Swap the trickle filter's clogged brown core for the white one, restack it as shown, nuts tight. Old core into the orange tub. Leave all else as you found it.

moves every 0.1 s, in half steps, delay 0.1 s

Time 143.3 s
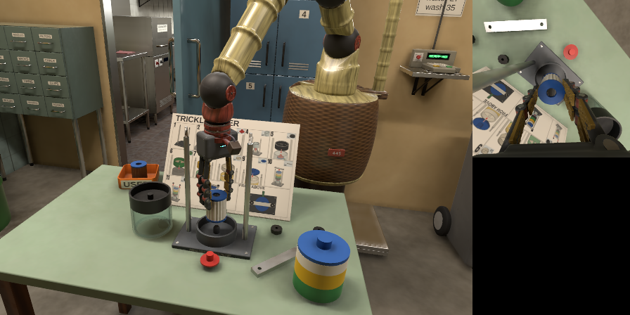C523 R490608438500600500417500444053e539469501

R502516504
R502502501
hold
hold
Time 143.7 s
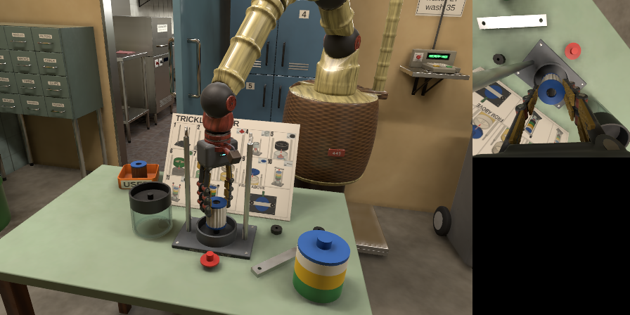C523 R490612438500600500417500444053e538472500

hold
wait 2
R505494503
hold
R503494502
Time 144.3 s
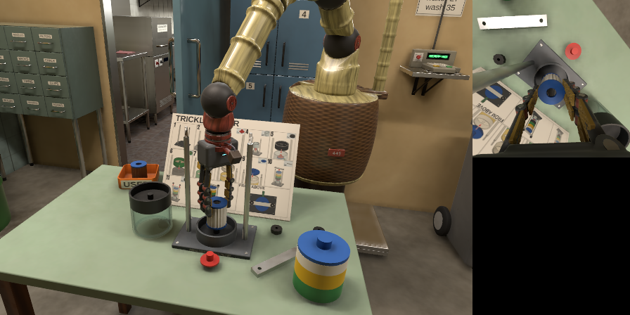C523 R490612438500600500417500444053e538472500

hold
hold
R500502503
R499508504
R500514503
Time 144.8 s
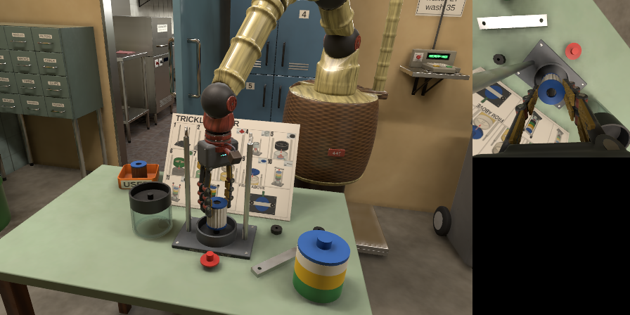C523 R490613438500600500417500444053e538472500

R502518501
R503520502
R503518502
R502514504
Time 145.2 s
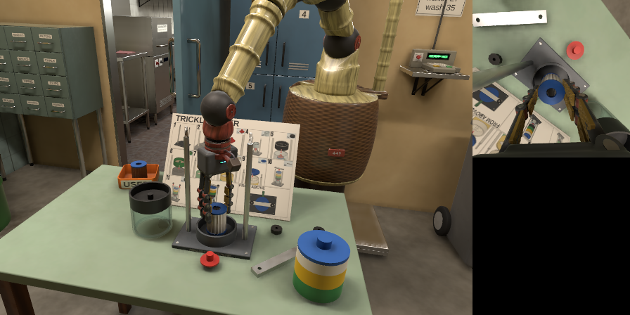C523 R490618438500600500417500444053e537476499

R502510504
hold
hold
R503500502500500500525
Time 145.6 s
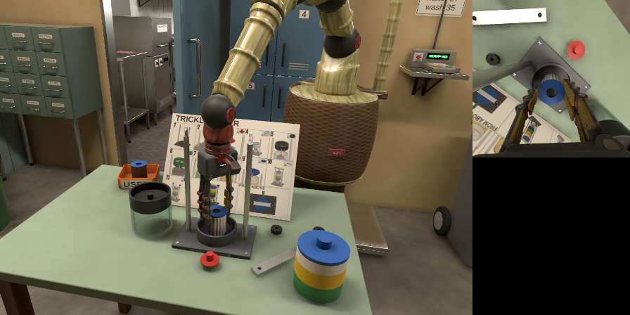C523 R490619438500600500417500444053e537477498

R503498502
hold
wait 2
R502494504
R500486503
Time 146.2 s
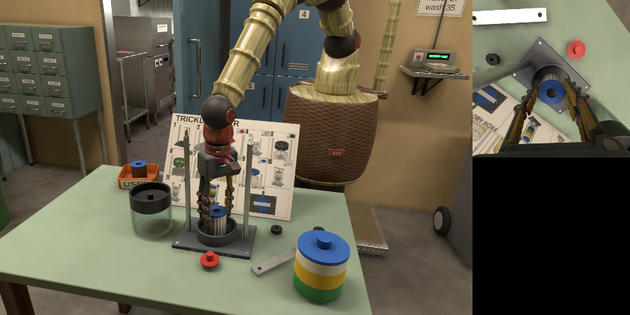C523 R490620438500600500417500444060e537477498

R502478501
R503458500
R502438494
R499434470
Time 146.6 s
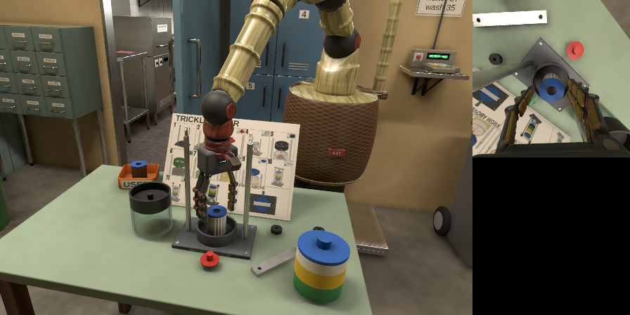C523 R490615439500600500417500444078e538474499

R498448444
R494474415
R493500402
R495530411
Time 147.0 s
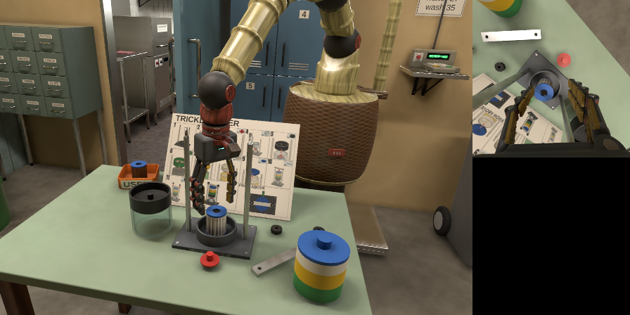C523 R489605427500600500417500444078e540474496

R497550432
R501560464
R501556488
R502538501
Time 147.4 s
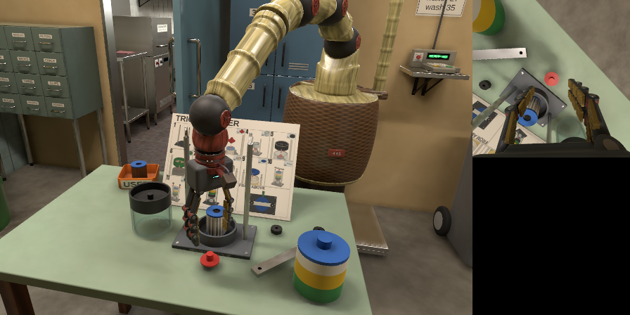C523 R488615411500600501417501444078e538492487

R502520504
hold
hold
hold
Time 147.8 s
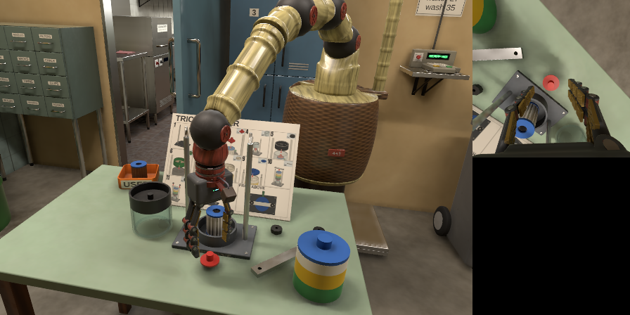C523 R488621411500600500417500444078e538496486

hold
hold
R502510504500500500460
R501522506
R501534506
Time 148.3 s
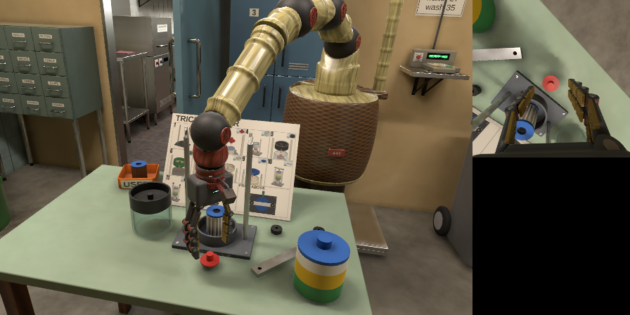C523 R488623411500600500417500444078e538497486

R500534503
R502526504
R503510502
R502500501
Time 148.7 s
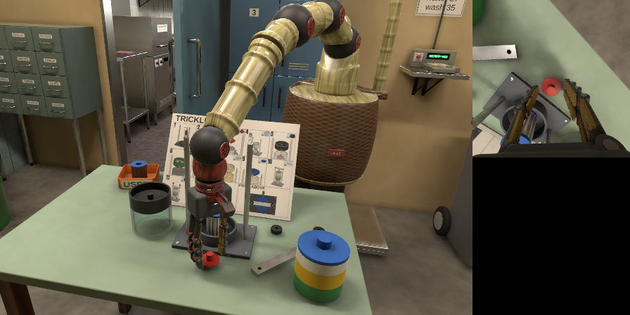C523 R488630411500600501417500444053e537503485

hold
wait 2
R503496502500500500470
hold
hold
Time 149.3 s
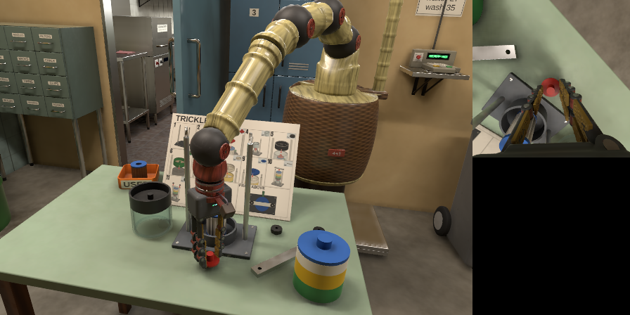C523 R488631411500600500417500444038e537504485

hold
hold
hold
hold
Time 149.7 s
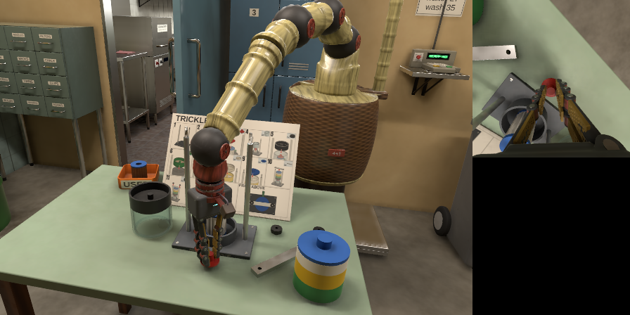C523 R488631411500600501417500444018e537504485

hold
hold
hold
R502490504
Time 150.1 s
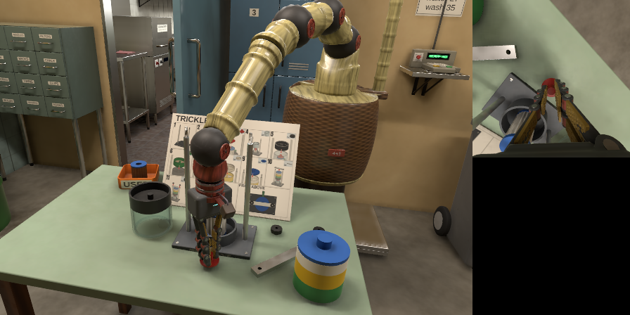C523 R488631411500600501417500444016e537504485

R502482504
R502474501
R502468501
R502472501
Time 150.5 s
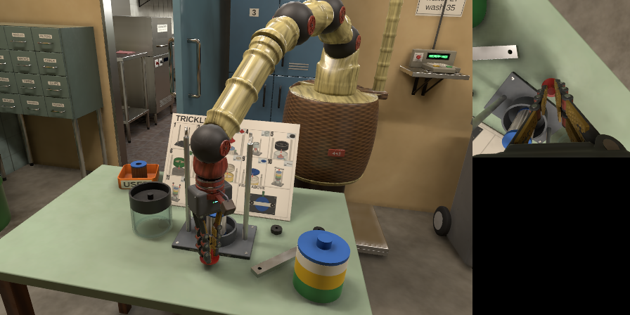C523 R488628411500600500417500444015e537501485

hold
hold
R503496502
hold
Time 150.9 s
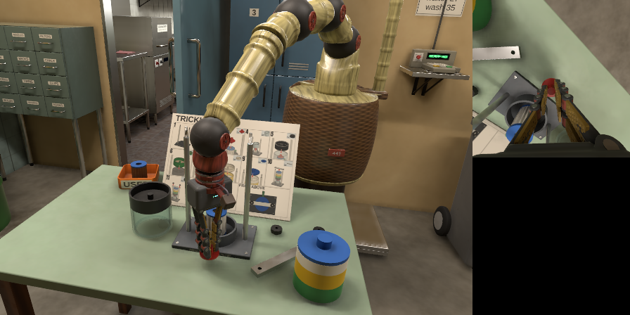C523 R488625411500600501417500444015e537500485

R502486504
R502474504
R501452506
R504428512
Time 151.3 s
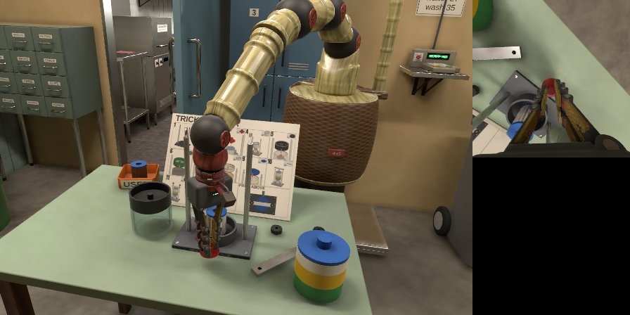C523 R488623411500600500417500444015e538497486

R504412525
R506410543
R508426565
R508448582
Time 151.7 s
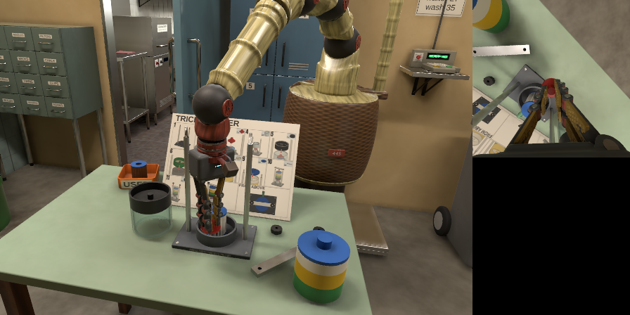C523 R488607417499600500418499443015e540481491

R509474587
R509494580
R509512560
R506524533
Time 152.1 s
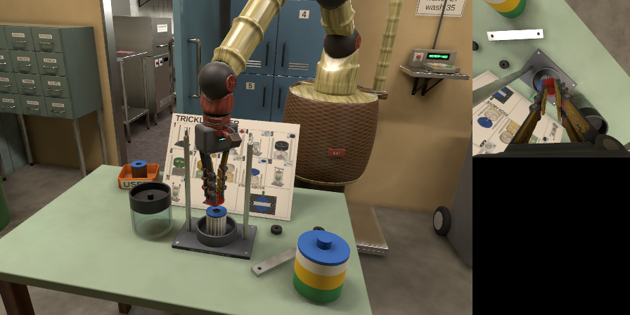C523 R490600434500600500417500444015e541467500

R502526514
R503520507
R502506504
hold
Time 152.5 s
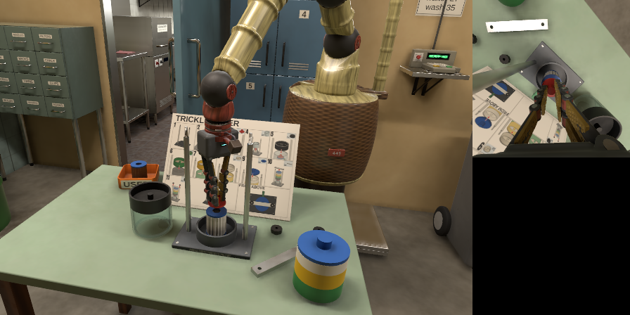C523 R490606438500600501417501444015e540468501

hold
hold
hold
R500502500
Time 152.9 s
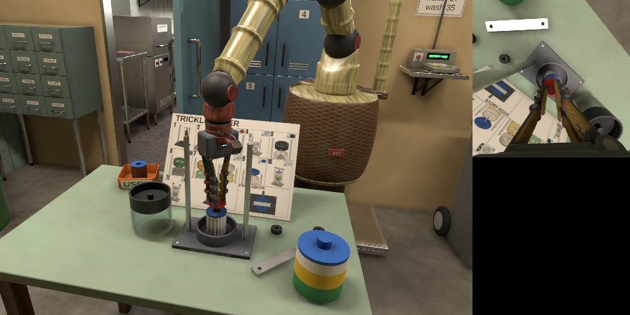C523 R491606439500600500417500444015e540468501

R500508500
R502510501
R503510502
R503512502
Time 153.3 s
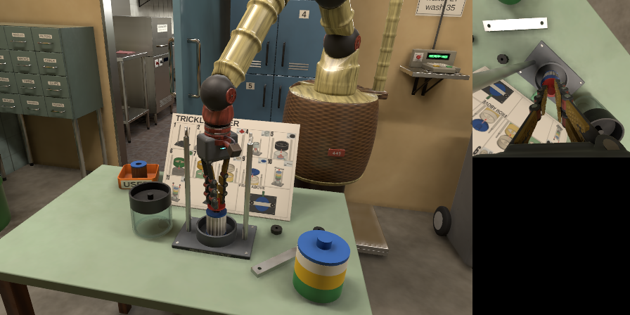C523 R490608438500600501417500444015e539470500

R503512502
R502508501
R502504501
R502502501
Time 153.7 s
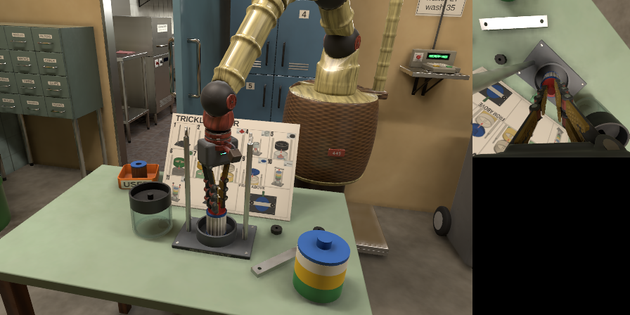C523 R490612438500600501417500444015e539472500

hold
hold
R502498504500500500540
R502498504500500500540
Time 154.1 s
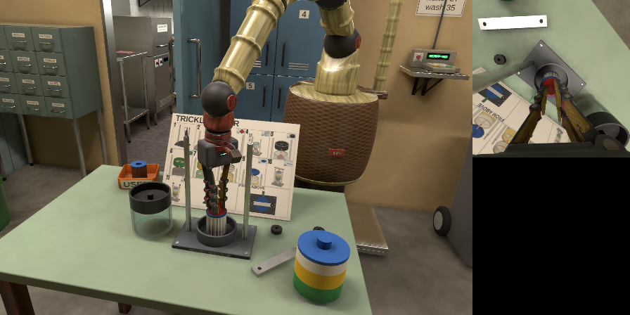C523 R490612438500600500417500444015e538472499

R502498504498500499540
R503498502500500500540
R503496502500500500540
R502494501500500500540
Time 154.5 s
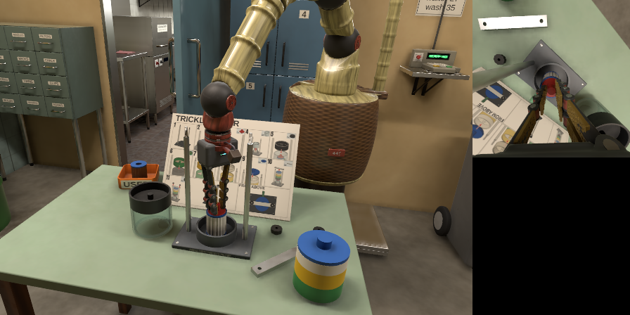C523 R490612438500600500417500444023e538472500

R500490503500500500540
R502478501500500500540
R502452501500500500540
R502426501499500502540
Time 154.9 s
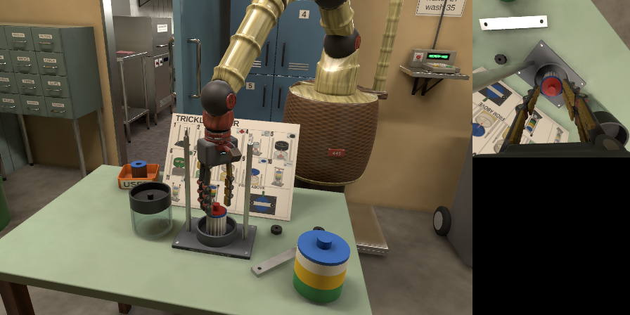C523 R490610438500600500417500444057e539471500

R502404501499500502540
R503394502500500500540
R502406501501500498540
R498428503501500498539
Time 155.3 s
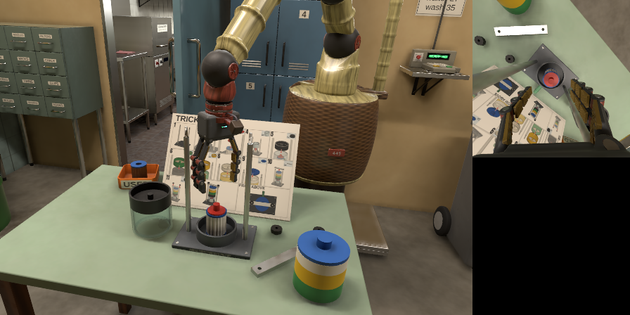C523 R491592438499600499417499444093e543459505

R478452507
R454468509
R425482516
R403490520
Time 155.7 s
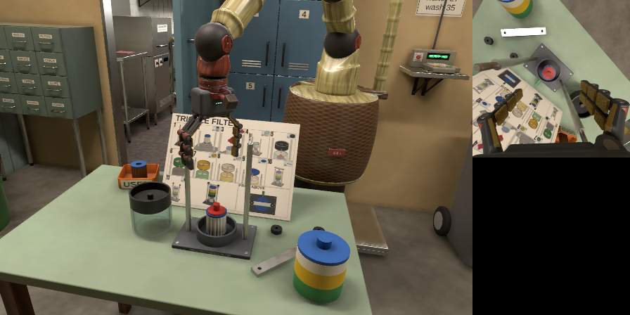C523 R485580439500600500418500443128e542455508

R395502524
R395510524
R401524523
R407538520
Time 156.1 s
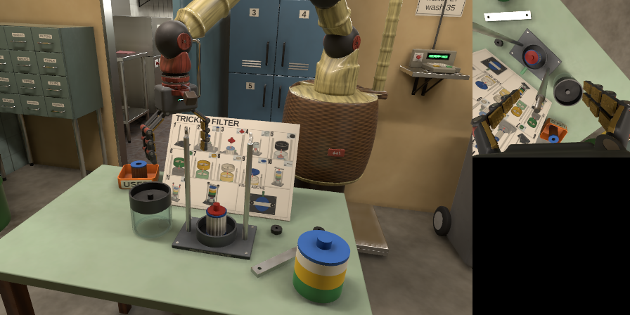C523 R463581444501600500417501444132e530464509

R425560516
R445576512
R473576508
R492562504
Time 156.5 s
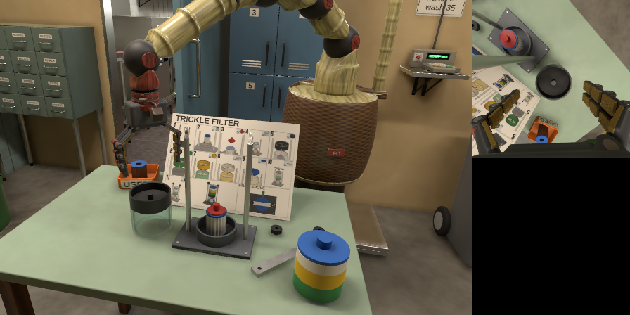C523 R445594447501600500418501443132e518481509

R503538502
R505518503
R503504502
hold
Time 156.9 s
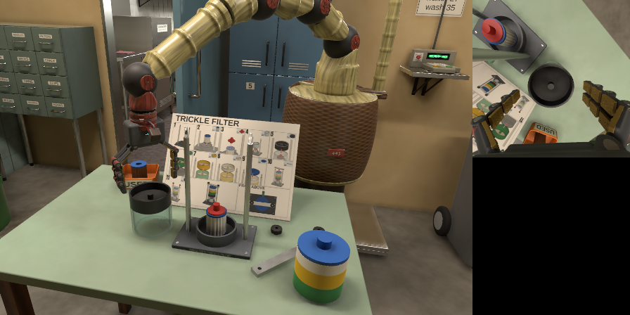C523 R444604447500600500417500444132e516487508

hold
hold
hold
R503512502
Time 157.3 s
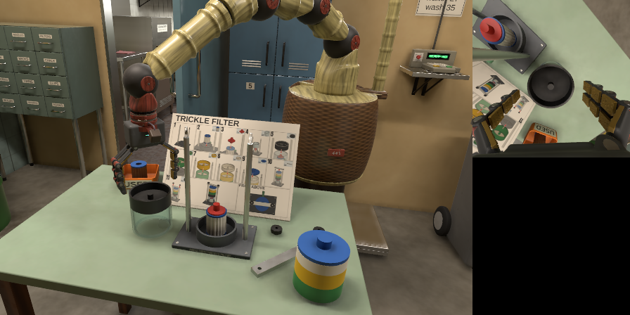C523 R444604447500600500417500444132e516487508

R503528502
R505548503
R503556502
R503558502
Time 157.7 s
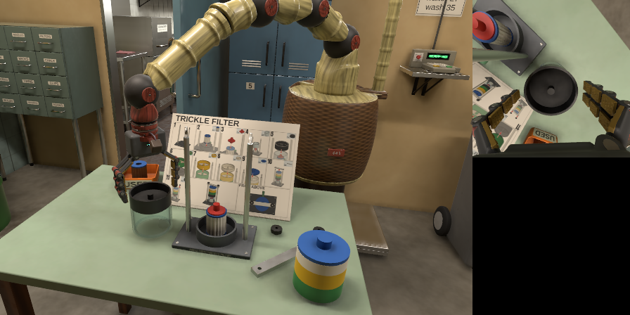C523 R444613447500600500417500444132e516492507

R503550502
R502532504
R502514504
R503502502
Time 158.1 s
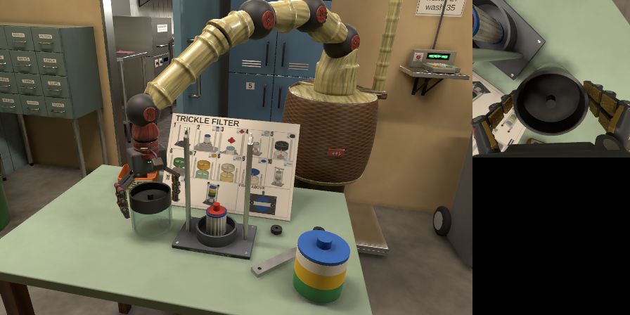C523 R444623447500600500417500444132e514500506

R503498502
hold
hold
R502496501500500500468
hold
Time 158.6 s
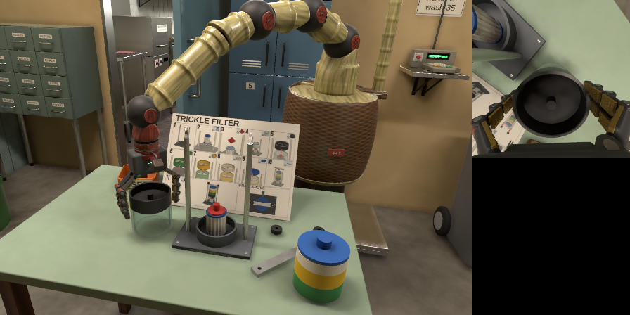C523 R444623447500600500417500444132e514501506

hold
hold
hold
hold
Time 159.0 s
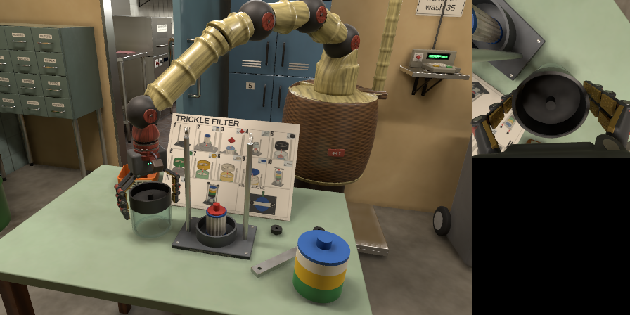C523 R444623447500600500417500444129e514501506

hold
hold
hold
hold
